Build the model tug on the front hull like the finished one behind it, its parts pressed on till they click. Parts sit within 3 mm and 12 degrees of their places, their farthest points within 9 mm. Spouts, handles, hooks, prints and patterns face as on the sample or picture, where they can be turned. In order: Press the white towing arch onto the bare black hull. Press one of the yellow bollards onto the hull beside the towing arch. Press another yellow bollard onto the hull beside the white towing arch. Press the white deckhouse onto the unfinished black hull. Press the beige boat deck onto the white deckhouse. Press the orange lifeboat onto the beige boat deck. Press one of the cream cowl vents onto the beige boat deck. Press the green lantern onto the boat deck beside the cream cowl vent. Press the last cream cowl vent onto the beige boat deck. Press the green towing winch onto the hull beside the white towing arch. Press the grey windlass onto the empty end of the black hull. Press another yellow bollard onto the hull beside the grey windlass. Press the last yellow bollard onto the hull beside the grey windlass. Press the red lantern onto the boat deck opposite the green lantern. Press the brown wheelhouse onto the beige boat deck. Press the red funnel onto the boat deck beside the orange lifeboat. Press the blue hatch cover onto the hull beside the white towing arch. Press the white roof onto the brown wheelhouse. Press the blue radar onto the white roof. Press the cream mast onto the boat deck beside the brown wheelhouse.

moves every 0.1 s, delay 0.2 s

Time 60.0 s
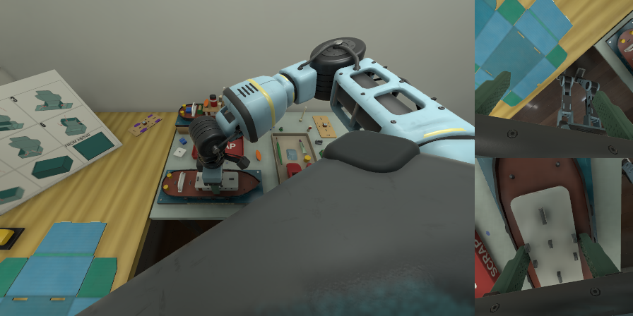C555 R486618310501600500500500400064e554541339 L399530253500600500584500554110e398479177 E468554

R500490500
R501479501
R507467508500502500500
R516462518500504500495
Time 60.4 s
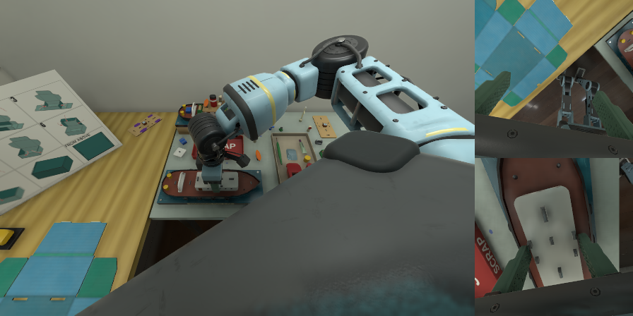C555 R486614310500600500500500400064e555538338 L399530253500600500584500554110e398479177 E468554

R528474532500509500500e542484499
R539493541499515500495e549494496
R546502545499520500495
R549503543500522499495
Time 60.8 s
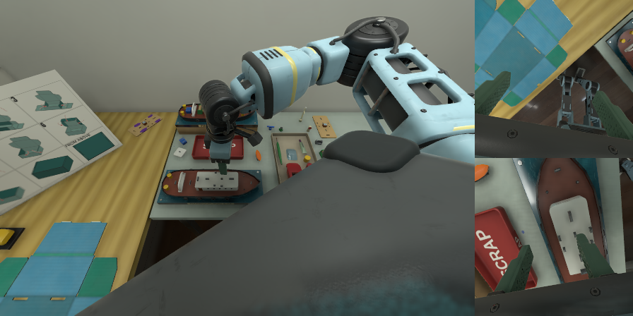C555 R500603325500600499482499402054e571532338 L399530253500600500584500554110e398479177 E468554

R552504538501523499495
R554504532500523499495
R557504529500523500495e549504478
R559504528500523500495e548504474
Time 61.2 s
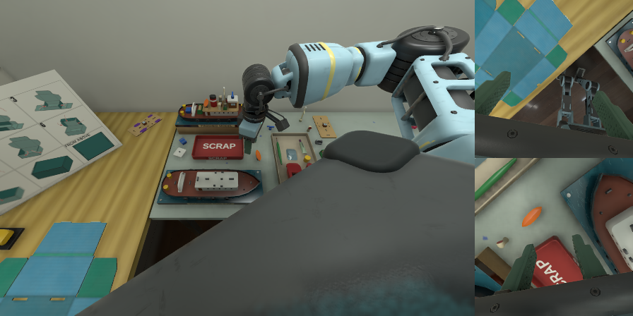C555 R523604341501600499450499414044e595535331 L399530253500600500584500554110e398479176 E468554

R560503525500523500495e544507472
R559503524501522499495e540506471
R560505524500522499495
R559502527500523499495
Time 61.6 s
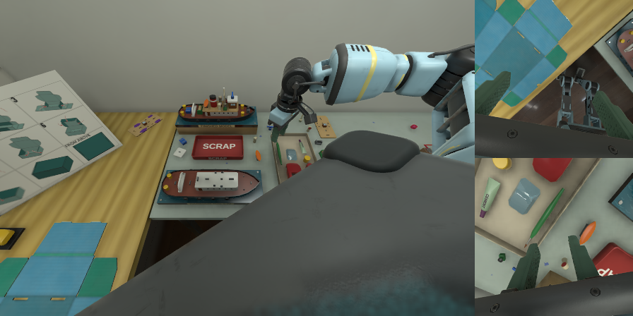C555 R546606350500600499426500432036e614537319 L399530253500600500584500554110e398479177 E468554

R557502529500523499495
R555503532500523500495
R554503535500523500500
R552502536500522499500
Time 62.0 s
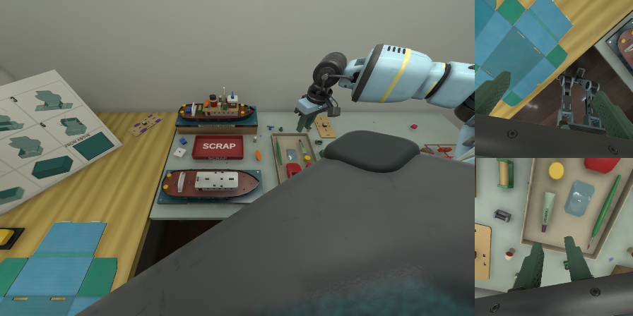C555 R571607363500600498407500462026e624540310 L399530253500600500584500554110e398479177 E468554

R551502537500521499500
R551504537501519500500
R544515533501514500500
R534525526500508499500
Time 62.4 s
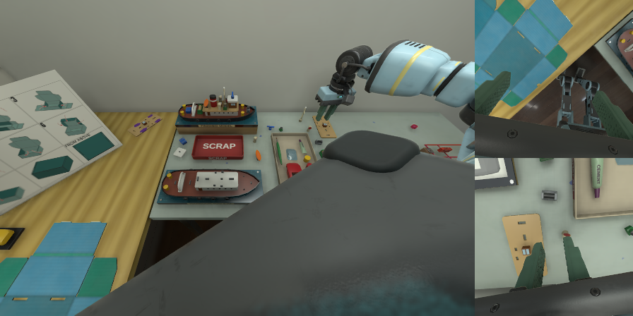C555 R597609381500600499400500496026e624540310 L399530253500600500584500554110e398479177 E468554

R518530516500503499500e488501512
R505526506
R499515501
hold
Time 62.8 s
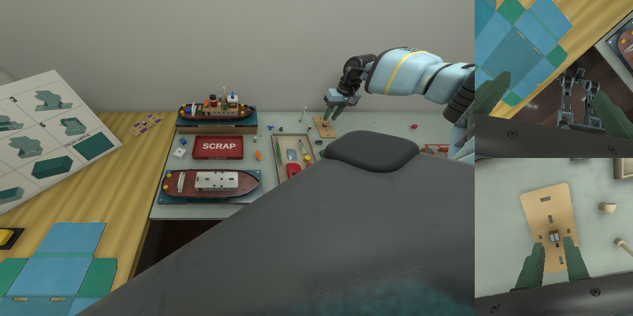C555 R604620386500600498400500501026e619541315 L399530253500600500584500554110e398479176 E468554

hold
hold
R499507501
R499514501
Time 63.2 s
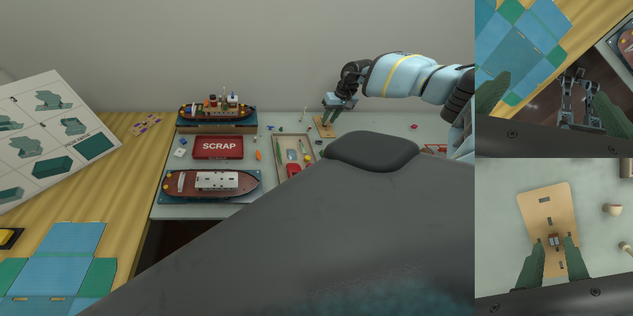C555 R604621386500600498400500501026e619541315 L399530253500600500584500554110e398479177 E468554

R500516500
R500512500
R500506500
hold
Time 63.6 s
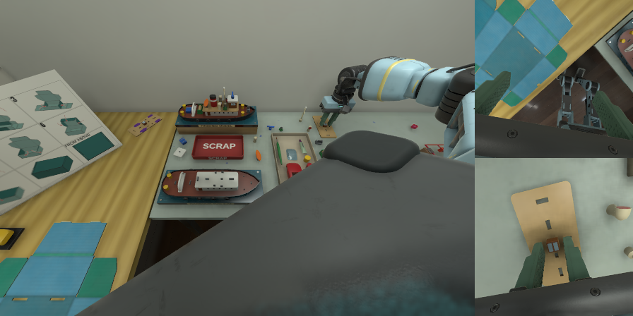C555 R603627386501600498400501501026e618543317 L399530253500600500584500554110e398479177 E468554

hold
R500500500500500500495
hold
R500500500500500500495
hold
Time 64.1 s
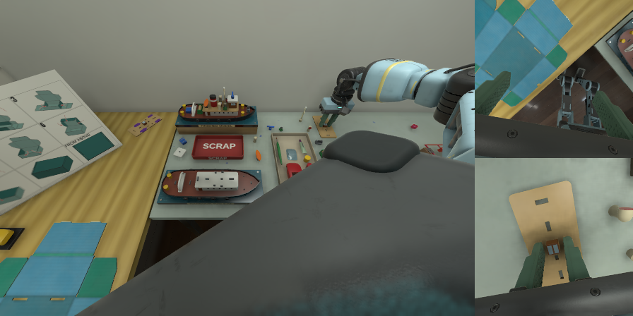C555 R603627386500600498400501501021e617543317 L399530253500600500584500554110e398479177 E468554

R500500500500500500495
hold
hold
hold
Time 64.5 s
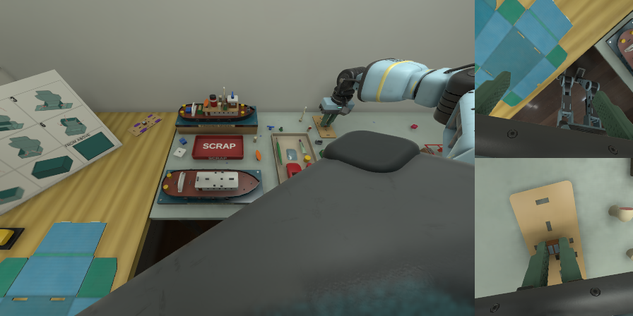C555 R603627386500600498400501501015e617543317 L399530253500600500584500554110e398479177 E468554

R500500500501500500495
hold
R500500500500500500500
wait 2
R500490500
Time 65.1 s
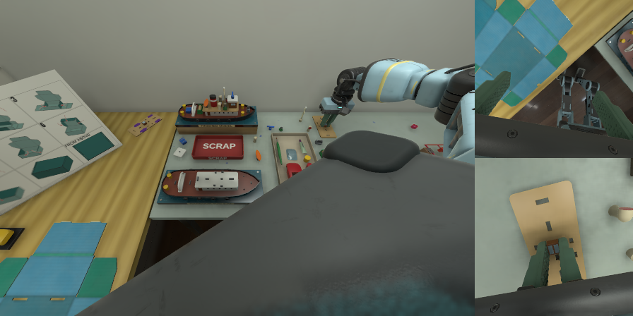C555 R603627386501600499400501501015e618543317 L399530253500600500584500554110e398479177 E468554

R500478500
R497462499500501500500
R491452495500502500500
R476453488500507500500
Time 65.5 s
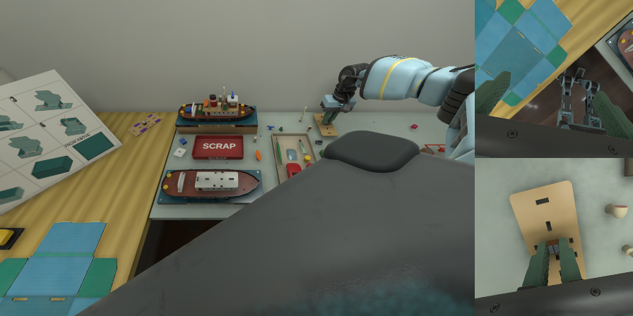C555 R603620386501600499400501501015e620541314 L399530253500600500584500554110e398479176 E468554

R460464480500513500500
R450479475499518500500
R444489472499522500500
R443494472500523500500
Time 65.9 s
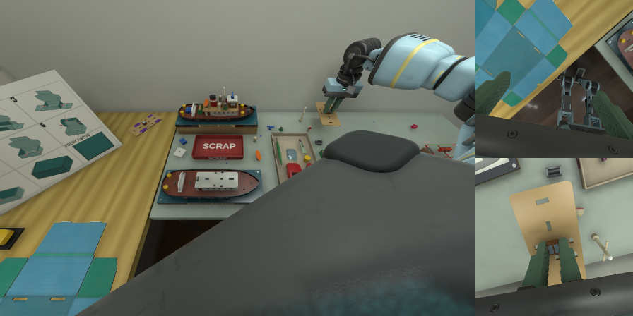C555 R587602378501600499402501519015e623539311 L399530253500600500584500554110e398479177 E468554

R443495472500523500500e491494511
R442495471499524501500e486491515
R442494471499524501500
R443495471500524500500
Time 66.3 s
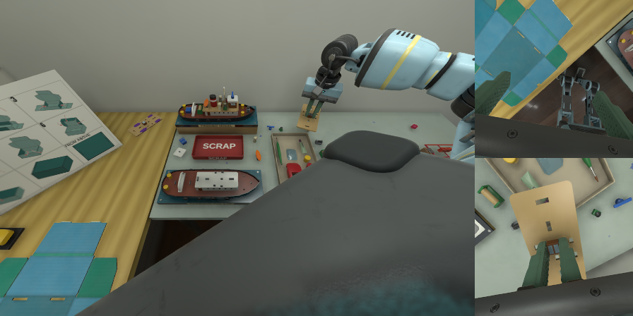C555 R566600368501600499412502547015e619537315 L399530253500600500584500554110e398479177 E468554

R443494471500524500500
R443494472500524501500
R443494471500524501500e463490523
R443494471500524501500e459487522
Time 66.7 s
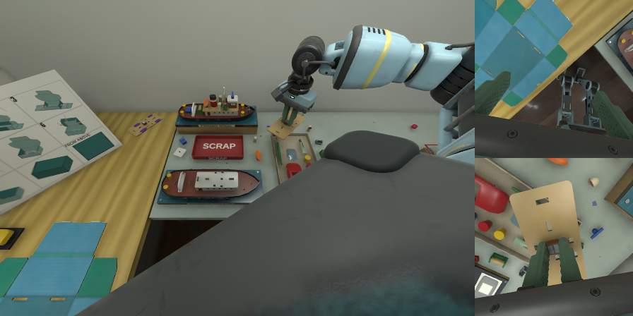C555 R541597355502600499434502575015e608534324 L399530253500600500584500554110e398479177 E468554

R442493472500524500500
R443494472500524500500
R443495472500524501500
R443494471500523501500e446489512
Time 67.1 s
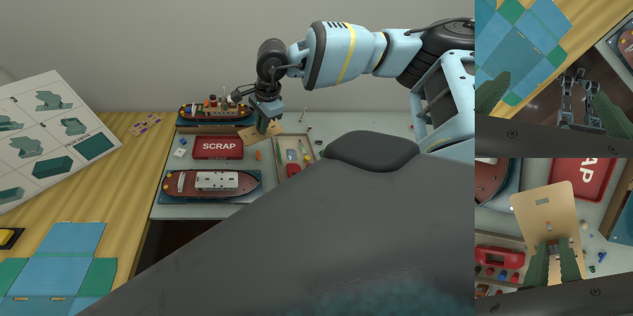C555 R516594343502600499465501593015e588530334 L399530253500600500584500554110e398479177 E468554

R445496472500520501500
R453510477500514500500
R465527482499508500500
R481532491500504501500
